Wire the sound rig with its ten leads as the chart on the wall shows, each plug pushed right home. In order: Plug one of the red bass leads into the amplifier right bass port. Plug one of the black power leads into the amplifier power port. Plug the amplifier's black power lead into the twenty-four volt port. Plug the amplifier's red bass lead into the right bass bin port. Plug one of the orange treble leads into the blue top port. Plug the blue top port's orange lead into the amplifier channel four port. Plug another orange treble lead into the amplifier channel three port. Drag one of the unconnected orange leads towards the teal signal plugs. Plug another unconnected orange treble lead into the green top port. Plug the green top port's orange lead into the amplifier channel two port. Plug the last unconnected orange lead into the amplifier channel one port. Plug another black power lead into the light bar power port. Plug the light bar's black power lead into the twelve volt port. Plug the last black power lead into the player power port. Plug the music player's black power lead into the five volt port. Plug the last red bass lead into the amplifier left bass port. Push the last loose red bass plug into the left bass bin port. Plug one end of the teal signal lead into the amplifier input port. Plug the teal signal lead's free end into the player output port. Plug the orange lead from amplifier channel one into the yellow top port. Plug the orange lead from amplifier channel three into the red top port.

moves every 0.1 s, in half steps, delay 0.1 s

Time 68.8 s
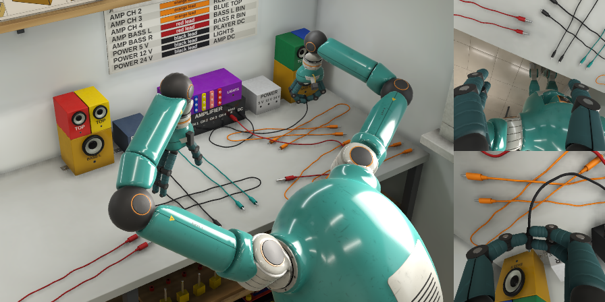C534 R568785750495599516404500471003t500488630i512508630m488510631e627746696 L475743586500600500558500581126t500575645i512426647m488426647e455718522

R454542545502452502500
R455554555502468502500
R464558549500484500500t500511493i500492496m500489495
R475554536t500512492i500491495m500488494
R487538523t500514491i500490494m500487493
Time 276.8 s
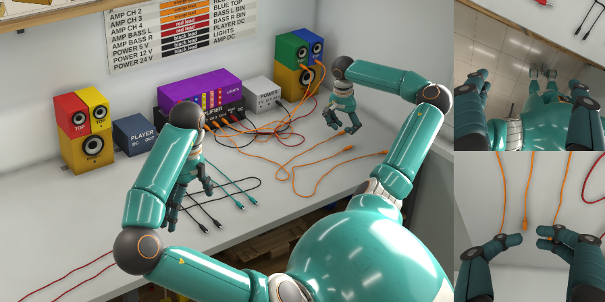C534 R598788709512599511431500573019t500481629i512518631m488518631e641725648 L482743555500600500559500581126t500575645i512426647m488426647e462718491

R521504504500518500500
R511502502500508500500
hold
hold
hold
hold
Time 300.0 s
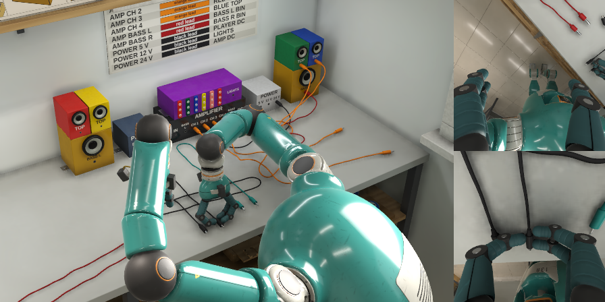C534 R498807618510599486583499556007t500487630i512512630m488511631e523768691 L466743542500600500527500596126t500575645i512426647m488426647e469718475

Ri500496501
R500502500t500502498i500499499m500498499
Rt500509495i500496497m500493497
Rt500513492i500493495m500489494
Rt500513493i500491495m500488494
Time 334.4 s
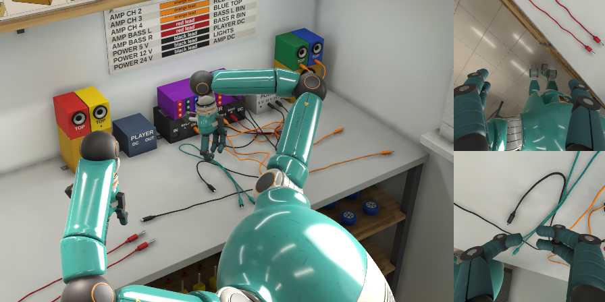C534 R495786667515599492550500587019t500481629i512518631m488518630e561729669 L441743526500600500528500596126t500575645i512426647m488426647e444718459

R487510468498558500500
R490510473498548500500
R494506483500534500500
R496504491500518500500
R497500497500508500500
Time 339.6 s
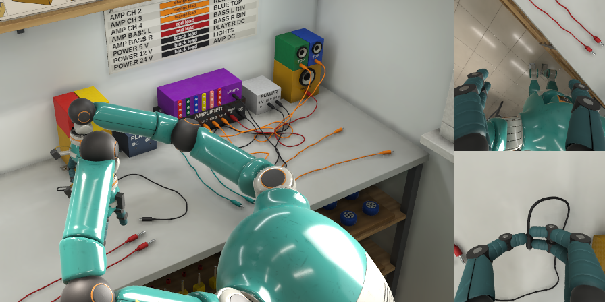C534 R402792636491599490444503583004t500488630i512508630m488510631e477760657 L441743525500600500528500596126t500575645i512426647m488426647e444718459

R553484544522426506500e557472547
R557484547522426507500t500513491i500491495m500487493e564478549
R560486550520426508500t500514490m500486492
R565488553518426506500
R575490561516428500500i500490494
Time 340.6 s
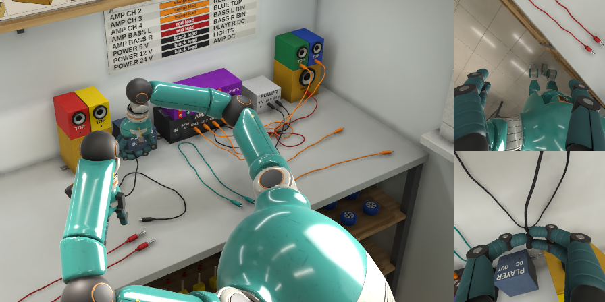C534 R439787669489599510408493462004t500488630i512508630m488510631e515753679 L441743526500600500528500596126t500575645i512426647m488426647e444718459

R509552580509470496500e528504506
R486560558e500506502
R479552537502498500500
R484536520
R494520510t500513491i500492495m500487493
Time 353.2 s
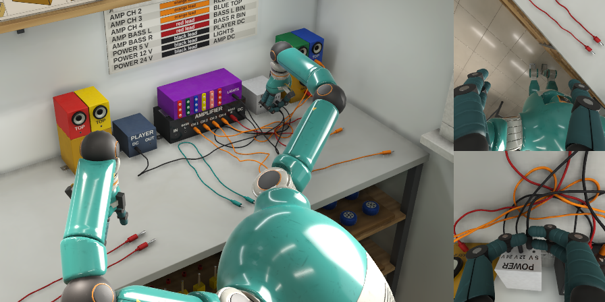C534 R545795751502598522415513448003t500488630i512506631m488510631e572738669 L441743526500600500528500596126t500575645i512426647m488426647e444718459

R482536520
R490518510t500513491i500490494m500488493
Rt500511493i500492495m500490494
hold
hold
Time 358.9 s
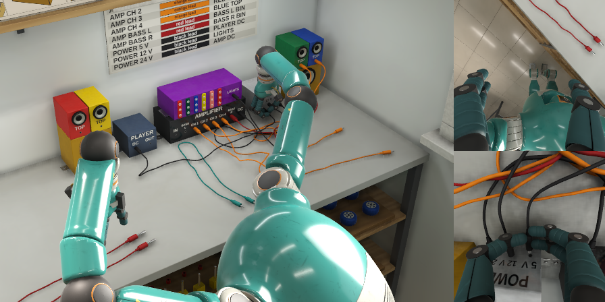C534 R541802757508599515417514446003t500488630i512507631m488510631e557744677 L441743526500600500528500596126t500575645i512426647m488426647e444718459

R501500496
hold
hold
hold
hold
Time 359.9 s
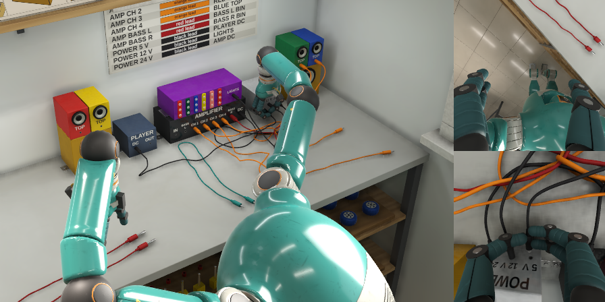C534 R541802757507599514417514446003t500488630i512507631m488509631e558743676 L441743526500600500528500596126t500575645i512426647m488426647e444718459

R493496508497500497500
R493496508495500497500
R496498509
R495502507
R497506507t500512492i500490494m500489494
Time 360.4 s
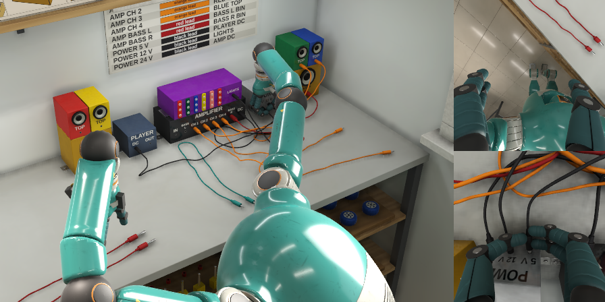C534 R539801759510599510417514446003t500488630i512507632m488510632e550746679 L441743526500600500528500596126t500575645i512426647m488426647e444718459

R498508509t500514491i500489493m500488493
R496506511t500515490i500488492m500487492
R500502502i500487491m500486492
R500502500
hold
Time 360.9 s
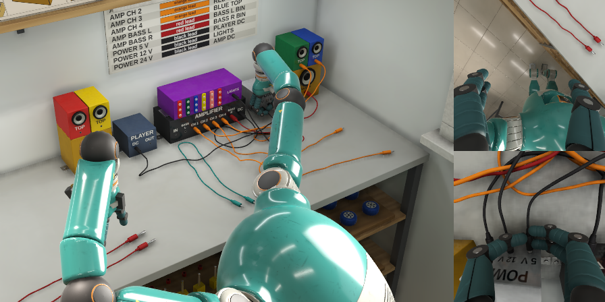C534 R539802759510599511417514446003t500488630i512507632m488510631e550747680 L441743525500600500528500596126t500575645i512426647m488426647e444718459

hold
R498502502
hold
hold
R503502495
R509502486
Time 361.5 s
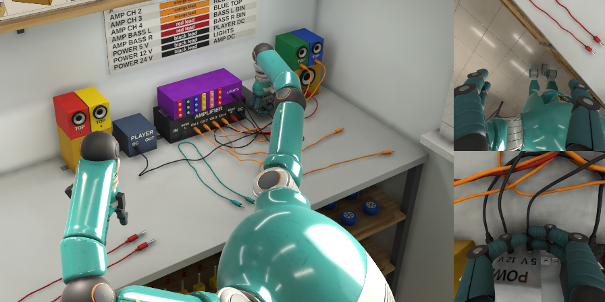C534 R539802759510599511417514446003t500488630i512507632m488510631e550747680 L441743525500600500528500596126t500575645i512426647m488426647e444718459

R514502481
R514500479t500513492i500490494m500489494
R507500486t500511492i500491494m500490494
R503500495
R502500500498500500500
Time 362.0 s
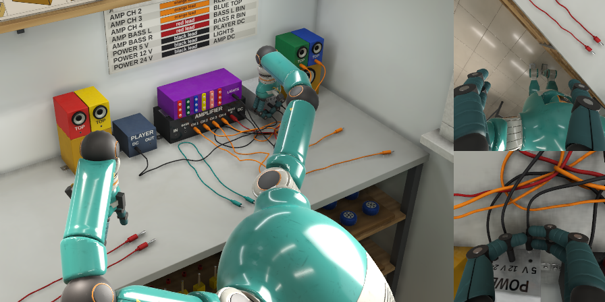C534 R542802755510599511417514446003t500488630i512507632m488510632e558743677 L441743526500600500528500596126t500575645i512426647m488426647e444718459

hold
hold
hold
R498500498 B499500500
R493500497 B498498500
R493500495 B497497500
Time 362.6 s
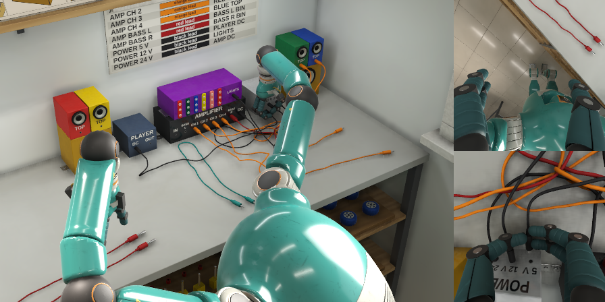C534 R542802755510599510417514446003t500488630i512507632m488510632e558743677 L441743526500600500528500596126t500575645i512426647m488426647e444718459

R493502495 B496495500
R488500492 B495494500
R483500489 B494493500
R481500488 B493492500
R481500486 B492491500
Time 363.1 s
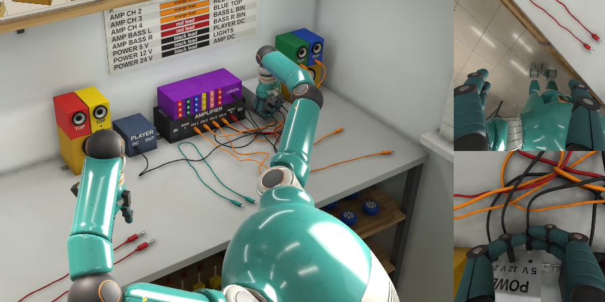C534 R542802755510599510417514446003t500488630i512507632m488510632e562743678 L445743528500600500528500596126t500575645i512426647m488426647e447718461

R479500486 B492490500
R476500485 B491490499
R476500483 B490489499
R474498483 B489488500
R474500483 B489488500
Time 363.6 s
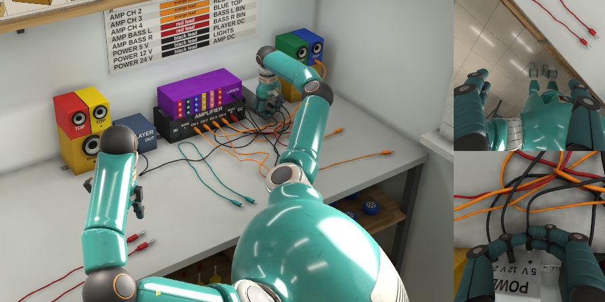C534 R542802754510599511417514446003t500488630i512507632m488510632e571741682 L451743532500600500528500596126t500575645i512426647m488426647e455718466

R472502484 B490488500
R473500481 B490488500
R473500481 B490488500
R476500483 B490488500
R476500485 B490489500
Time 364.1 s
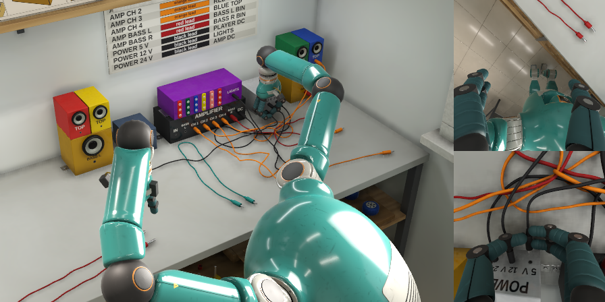C534 R542802754510599510417514446003t500488630i512507632m488510632e578741685 L458743536500600500528500596126t500575645i512426647m488426647e461718470

R474500485 B490490500
R476498485 B491490500
R481500486 B492491500
R483500489 B493492500
R484500491 B494493500
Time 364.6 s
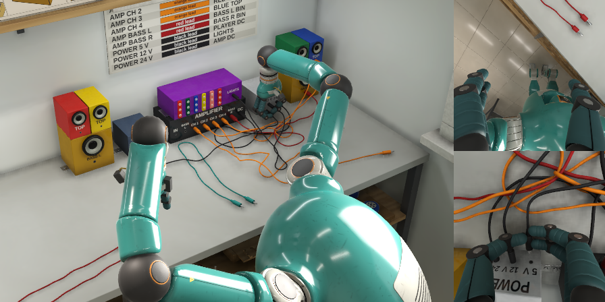C534 R543802754509599510417514446003t500488630i512507632m488510632e585740690 L465743541500600500528500596126t500575645i512426647m488426647e468718474

R486500493 B495495500
R490500494 B496496500
R495500495 B498497499
R497500497
hold
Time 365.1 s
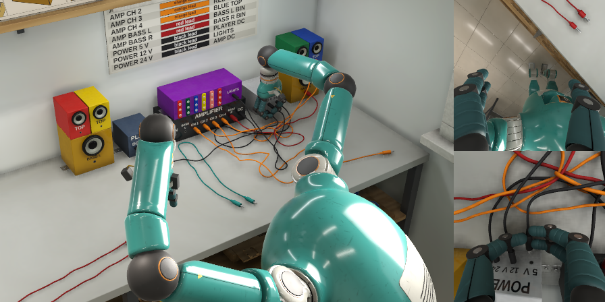C534 R543802754509599510417514446003t500488630i512507632m488510632e587740691 L468743542500600500528500596126t500575645i512426647m488426647e470718476

hold
hold
hold
hold
hold
R494498510500498500500
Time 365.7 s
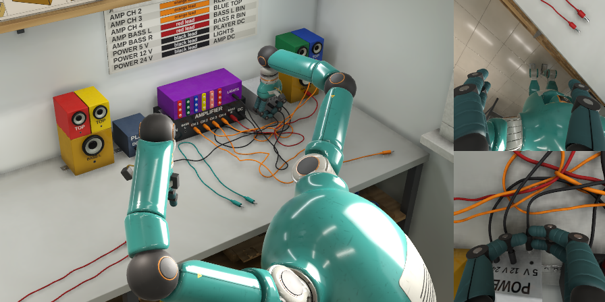C534 R543802754509599510417514446003t500488630i512507632m488510632e587740691 L468743542500600500528500596126t500575645i512426647m488426647e470718476

R487498517
R485498516
R490498510
hold
R500500502
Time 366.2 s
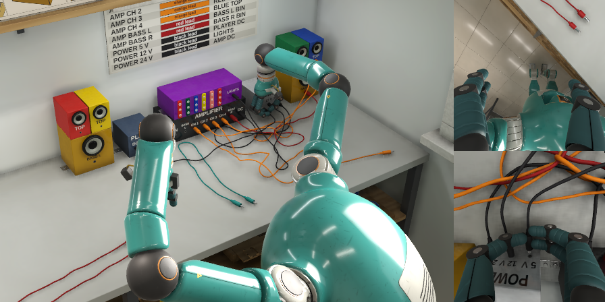C534 R540802757509599510417513446003t500488630i512507632m488510632e582742693 L468743542500600500528500596126t500575645i512426647m488426647e470718476

hold
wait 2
R498500502
R495500505
R493500508
R493498508
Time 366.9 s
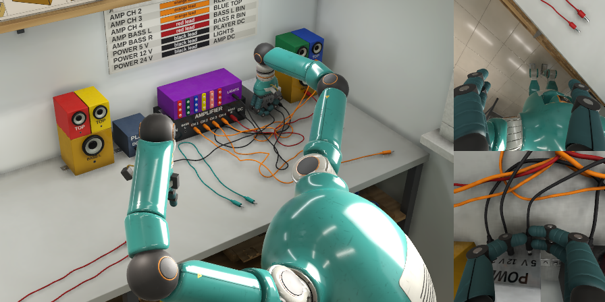C534 R540802758509599510417513446003t500488630i512507632m488510632e582742693 L468743542500600500528500596126t500575645i512426647m488426647e470718476

R493498508
R493500508t500512492i500490494m500489494
R494500510t500514491i500489493m500488493
R494500510t500515490i500488492m500487492
R494500510i500487492m500486492
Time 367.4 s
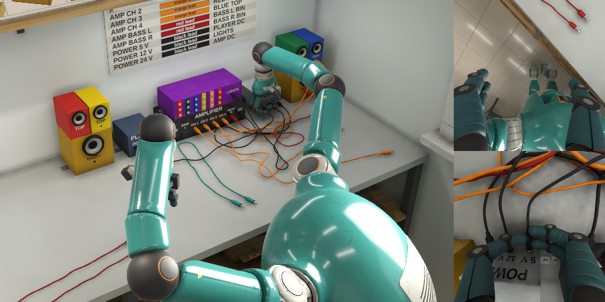C534 R539802759510599510417514446003t500488631i512507632m488510632e579743694 L468743542500600500528500596126t500575645i512426647m488426647e470718476

Rt500515489
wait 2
R493500508502500502500
R492498510
R492498510503500503500
R490498512505500503500
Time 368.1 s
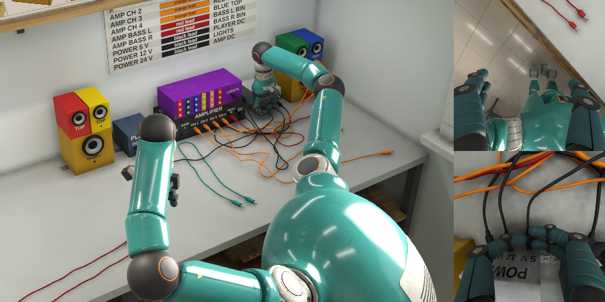C534 R538801760509599511417514446003t500488631i512507632m488509632e579743694 L468743542500600500528500596126t500575645i512426647m488426647e470718476

R489498515505500503500
R487498517
R487500515
R485498518503500503500
R485500518
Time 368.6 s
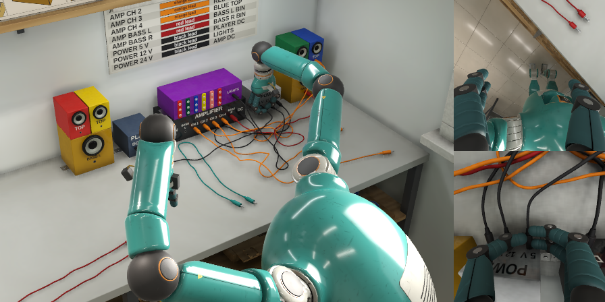C534 R538801761509599512417514446003t500488630i512507632m488510632e578744695 L468743542500600500528500596126t500575645i512426647m488426647e470718476

hold
hold
R491500506
R496500501t500511492i500492494m500491493
R498500498t500502496i500502497m500500496
Rt500495499i500509499m500506498
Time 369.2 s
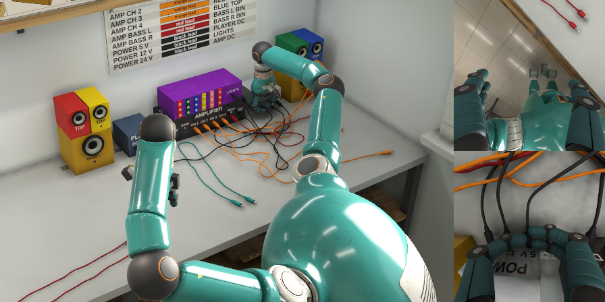C534 R537801761508599513417514446003t500488630i512507632m488510632e579743694 L468743542500600500528500596126t500575645i512426647m488426647e470718476

Rt500494500i500510500m500507499
Ri500509501
Rt500497500i500504500
R500500500t500499500i500501500
R500496500
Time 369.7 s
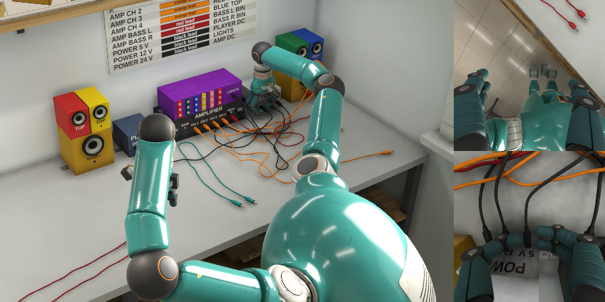C534 R537801761507599513417513446017t500482630i512517631m488516630e579743694 L468743542500600500528500596126t500575645i512426647m488426647e470718476

R503478495t500501500
R508458488t500501500
R520446471501498506500
R531442456502498510500t500499500i500501500m500501500
R541446444501500514500
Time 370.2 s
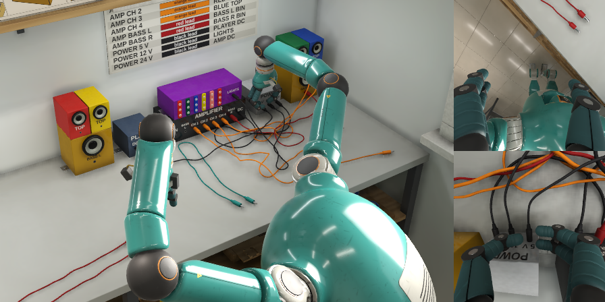C534 R540792757504599514417511445017t500482630i512517631m488517631e588739690 L467743542500600500528500596126t500575645i512426647m488426647e470718476

R542454440500500516500e582482455
R537464445499500515500t500499500
R529472457501500512500
R518480471500500508500
R513488483499500504500
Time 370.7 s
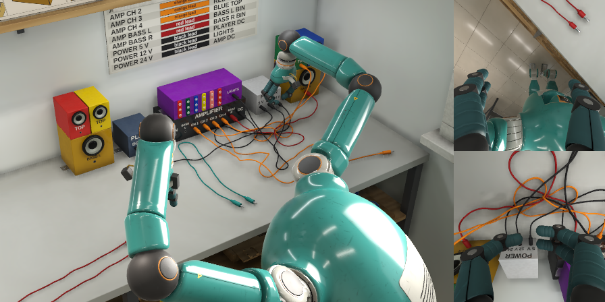C534 R548782744493599515416502445019t500481629i512518631m488518631e604736681 L468743542500600500528500596126t500575645i512426647m488426647e470718476

hold
hold
hold
R500500500
hold
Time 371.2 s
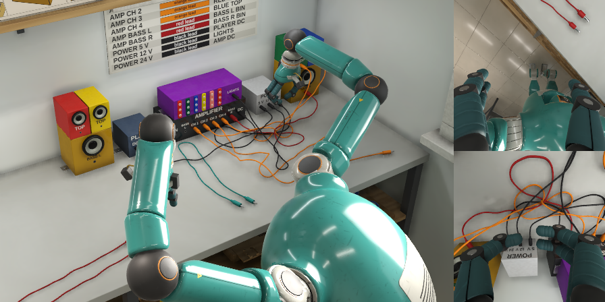C534 R550780742491598515416500445019t500481629i512518631m488518631e606736679 L468743542500600500528500596126t500575645i512426647m488426647e470718476

Re503510503
Re504524509
Re503532514
Re501536514
Re499536515
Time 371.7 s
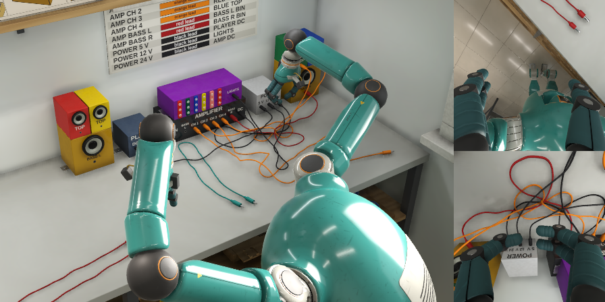C534 R550780742491598515416500445019t500481629i512518631m488518631e607740681 L468743542500600500528500596126t500575645i512426647m488426647e470718476

R500502500e499534513
Re497532513
Re495534513
Re494534511
Re494532510
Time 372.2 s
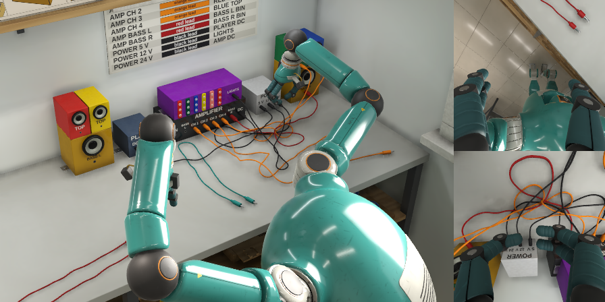C534 R550780742491598515416500445019t500481629i512518631m488518631e606749684 L468743542500600500528500596126t500575645i512426647m488426647e470718476

Re492530510
hold
hold
hold
hold
R487502476500504500500e507490494
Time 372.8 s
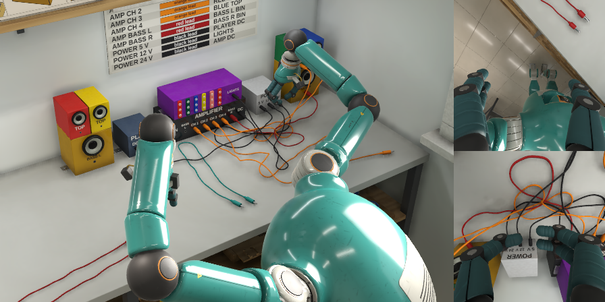C534 R550780742491598515416501446019t500481629i512518631m488518631e605755686 L468743542500600500528500596126t500575645i512426647m488426647e470718476

R472502449500510500500e515480486
R461502425498516500500e514476487
R452502412498520500500e507484492
R447502407498520500500e498494500
R447504405498520500500e489496506
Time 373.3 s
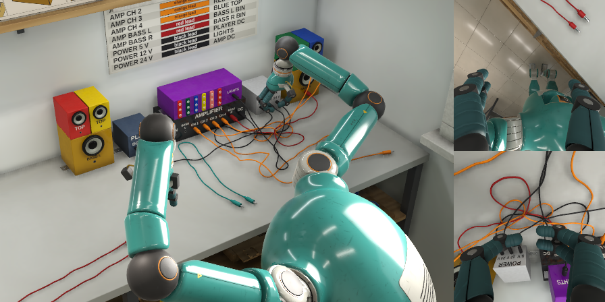C534 R542780727493598516411501455019t500481629i512518631m488518631e608751684 L468743542500600500528500596126t500575645i512426647m488426647e470718476

R447502405498520500500e480494513
R449502405498522500500e471492517
R449502407498522500500e463490520
R447504407498520500500
R447504407498520500500
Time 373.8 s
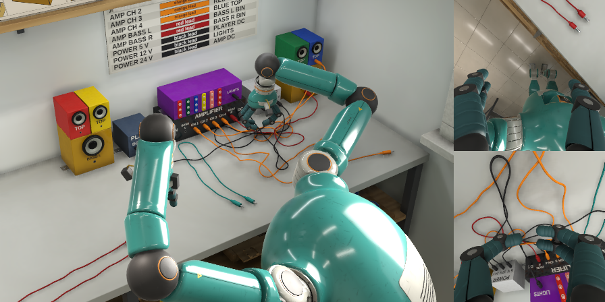C534 R528781701496598518403500474019t500481629i512518631m488518631e601749687 L468743542500600500528500596126t500575645i512426647m488426647e470718476

R449504409498522500500
R456502422498520500500
R464502436498514500500
R477502458498510500500
R487500476498506500500
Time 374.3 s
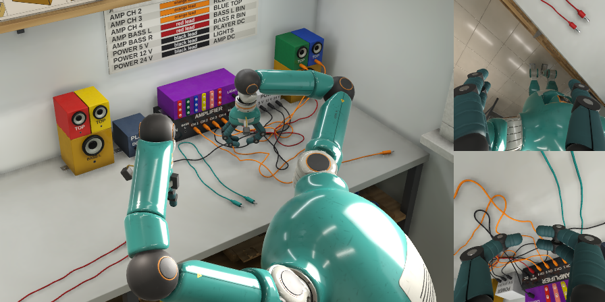C534 R515782679498598518400500491019t500481629i512518631m488518631e585744693 L468743542500600500528500596126t500575645i512426647m488426647e470718476

R494500489
hold
hold
hold
B501501499
B503504497
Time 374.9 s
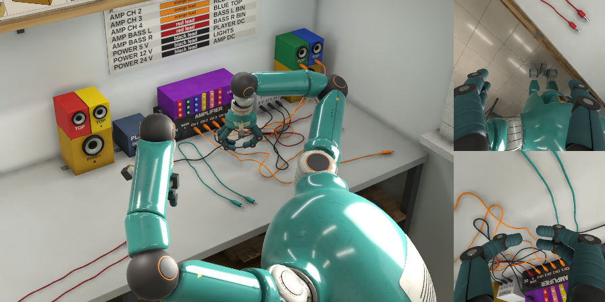C534 R513782675499599517400500493019t500481629i512518631m488518631e581743694 L468743542500600500528500596126t500575645i512426647m488426647e470718476

B505509493
B508514489
B511519485
B514523481
B516526478
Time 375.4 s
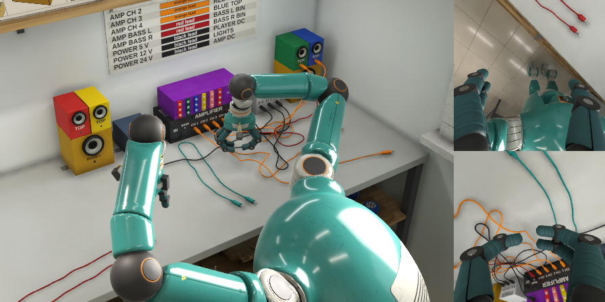C534 R512782672499599517400500497019t500481629i512518631m488518631e581743689 L461743541500600500532500595126t500575645i512426647m488426647e463718474

B518529476
B519532474
B521534473
B522535471
B523536470
